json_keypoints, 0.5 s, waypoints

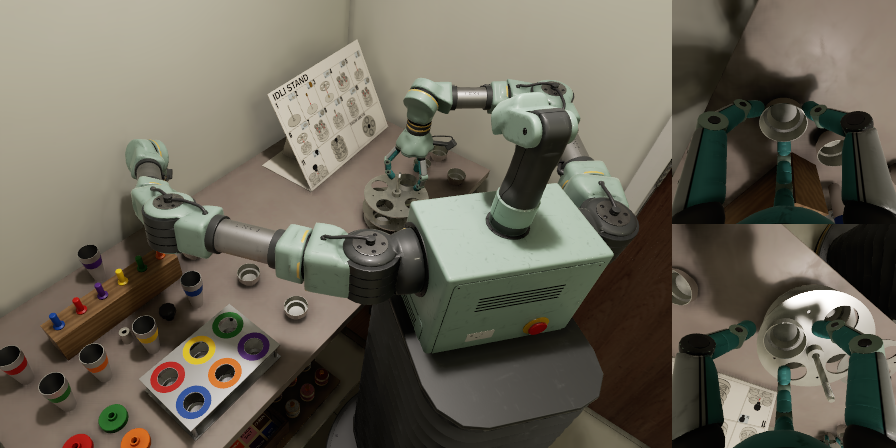R 496 -36 119, 0 0 -100, -65 76 0, 71, tips 0 -44 147, 38 22 147, -37 22 147. L 493 602 31, 0 0 -100, 28 -96 0, 50, tips 0 32 147, 29 -17 147, -29 -16 147. Base. Camera -440 409 969, 67 -18 -72, -22 -98 4
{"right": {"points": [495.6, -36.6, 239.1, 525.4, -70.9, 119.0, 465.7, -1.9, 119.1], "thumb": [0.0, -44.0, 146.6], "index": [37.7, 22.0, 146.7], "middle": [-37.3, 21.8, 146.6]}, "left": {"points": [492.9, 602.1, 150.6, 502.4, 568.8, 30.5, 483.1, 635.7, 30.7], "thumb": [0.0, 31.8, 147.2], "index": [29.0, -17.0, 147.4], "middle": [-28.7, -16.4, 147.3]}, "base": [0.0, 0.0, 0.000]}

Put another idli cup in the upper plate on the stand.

{"right": {"points": [552.0, -86.9, 245.4, 584.9, -119.9, 125.3, 518.5, -53.9, 125.5], "thumb": [0.0, -45.1, 146.6], "index": [38.0, 22.1, 146.7], "middle": [-38.6, 22.4, 146.6]}, "left": {"points": [493.0, 601.7, 161.3, 500.1, 576.6, 41.2, 485.6, 627.0, 41.3], "thumb": [0.0, 23.1, 143.7], "index": [17.7, -10.2, 142.8], "middle": [-17.3, -10.1, 142.8]}}
